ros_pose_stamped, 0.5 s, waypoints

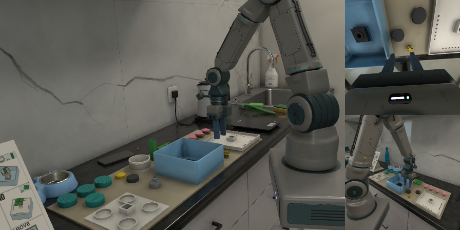R 343 -221 114, 0 1 -100, -42 -91 -1, 40. Base. Camera 260 975 506, 21 -95 -25, -98 -20 -7
pose: {position: {x: 0.3431, y: -0.2210, z: 0.1137}, orientation: {x: -0.976, y: 0.217, z: 0.000, w: 0.006}}
gripper: {position: 0.0398}
base: {forward: 0.0000, left: 0.0000, turn_left: 0.000}

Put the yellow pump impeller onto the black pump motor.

pose: {position: {x: 0.3237, y: -0.2400, z: 0.0647}, orientation: {x: -0.976, y: 0.217, z: -0.002, w: 0.008}}
base: {forward: -0.0002, left: 0.0000, turn_left: 0.001}
